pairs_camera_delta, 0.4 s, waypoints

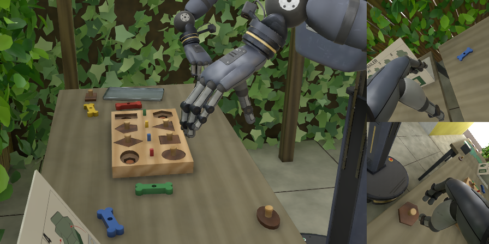R 65 -129 1585, -1 94 34, 49 31 -82, 28, tips 15 26 124, 24 69 125, 7 68 125, -10 40 66, -21 39 60. L 61 -1 804, -1 91 40, 95 -12 29, 96, tips 15 12 123, 21 -106 124, 4 -106 125, -13 -107 122, -28 -104 102. Base. Camera 594, 1 -92 -40

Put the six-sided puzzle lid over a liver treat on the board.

R: position x=+5 y=+6 z=+10 rotation rx=+0.4 ry=-3.8 rz=-1.8 grip=+1 thumb thumb_x=+0 thumb_y=+0 thumb_z=+0 index index_x=+0 index_y=+0 index_z=+0 middle middle_x=+0 middle_y=+0 middle_z=+0 ring ring_x=+0 ring_y=+0 ring_z=+0 little little_x=+0 little_y=+0 little_z=+0 | L: position x=+0 y=+0 z=+0 | base forward=+0 left=+0 turn_left=+0.0
